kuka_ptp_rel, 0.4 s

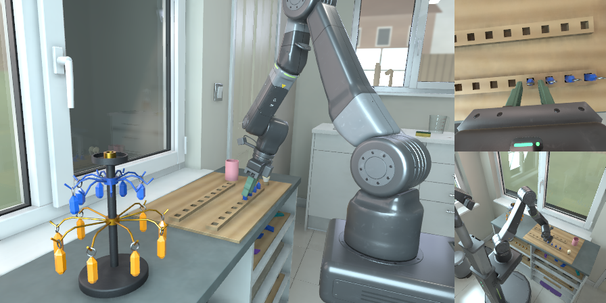R joints 31 40 104 27 20 -52, 438 -255 50, 34 -2 -94, -7 -100 0, 32. Torso joints 489. Base. Camera 153 710 381, 34 -92 -19, -93 -36 3

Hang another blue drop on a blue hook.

PTP_REL {A1 -0.14, A2 1.96, A3 -0.68, A4 1.61, A5 -1.08, A6 -1.54}
GRIP(0.3)
